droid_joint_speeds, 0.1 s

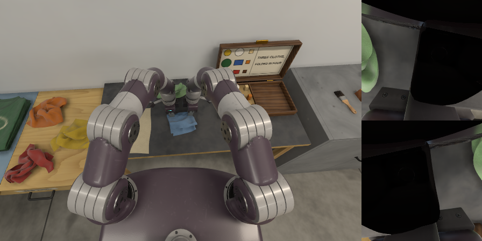R joints -15 62 25 58 5 36 -84, 523 -53 15, -2 4 -100, 100 9 -2, 4. L joints -15 59 29 58 6 33 -75, 515 49 15, -1 -6 -100, -100 -9 2, 5. Torso joints 831. Base. Head 0 60. Camera 9 0 830, 50 0 -87, 0 -100 0

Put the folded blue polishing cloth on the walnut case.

[0.00, -0.33, 0.10, 0.26, -0.01, -0.09, 0.05, 1.00, -0.02, -0.36, 0.12, 0.28, -0.01, -0.10, 0.02, 0.93, -0.001, 0.000, 0.000, 0.00, 0.00, 0.00]
